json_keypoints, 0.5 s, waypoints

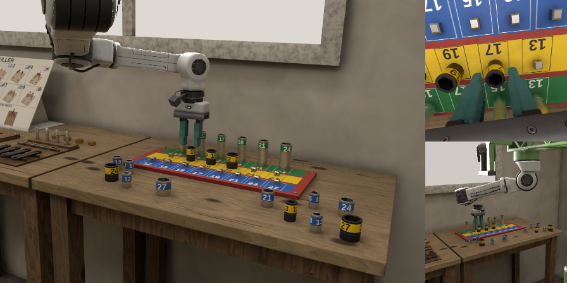R 824 37 59, -1 1 -100, -8 100 1, 32. Base. Camera -248 -522 356, 88 40 -24, 42 -91 4
{"arm": {"points": [825.3, 36.5, 178.7, 826.1, 11.2, 58.5, 822.1, 63.5, 58.9]}, "base": [0.0, 0.0, 0.000]}

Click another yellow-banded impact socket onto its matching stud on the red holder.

{"arm": {"points": [736.9, 80.5, 197.1, 731.3, 45.9, 76.9, 731.4, 117.3, 77.6]}, "base": [0.0, 0.0, -0.001]}
